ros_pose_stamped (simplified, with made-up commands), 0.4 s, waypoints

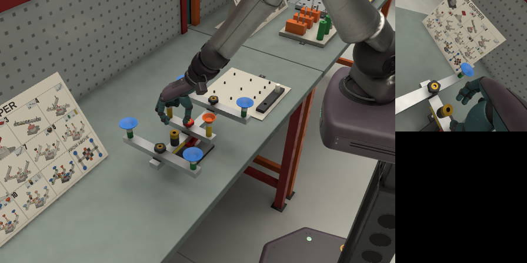R 544 123 172, -3 0 -100, 97 25 -2, 37, tips 15 20 124, 23 73 125, 6 73 125, -10 40 66, -22 39 60. Base. Camera 165 952 909, 27 -71 -65, -94 -35 0
pose: {position: {x: 0.5443, y: 0.1231, z: 0.1719}, orientation: {x: -0.613, y: -0.790, z: 0.008, w: 0.010}}
gripper: {position: 0.0374}
thumb: {thumb_x: 0.0151, thumb_y: 0.0203, thumb_z: 0.1240}
index: {index_x: 0.0235, index_y: 0.0725, index_z: 0.1251}
middle: {middle_x: 0.0065, middle_y: 0.0728, middle_z: 0.1252}
ring: {ring_x: -0.0100, ring_y: 0.0404, ring_z: 0.0660}
little: {little_x: -0.0216, little_y: 0.0389, little_z: 0.0598}
base: {forward: 0.0000, left: 0.0000, turn_left: 0.000}

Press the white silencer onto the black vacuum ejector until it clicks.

pose: {position: {x: 0.5037, y: 0.0371, z: 0.2178}, orientation: {x: -0.667, y: -0.745, z: 0.007, w: 0.009}}
gripper: {position: 0.0264}
thumb: {thumb_x: 0.0147, thumb_y: 0.0235, thumb_z: 0.1235}
index: {index_x: 0.0235, index_y: 0.0709, index_z: 0.1251}
middle: {middle_x: 0.0065, middle_y: 0.0712, middle_z: 0.1247}
ring: {ring_x: -0.0100, ring_y: 0.0401, ring_z: 0.0666}
little: {little_x: -0.0211, little_y: 0.0389, little_z: 0.0604}
base: {forward: 0.0000, left: -0.0001, turn_left: 0.000}
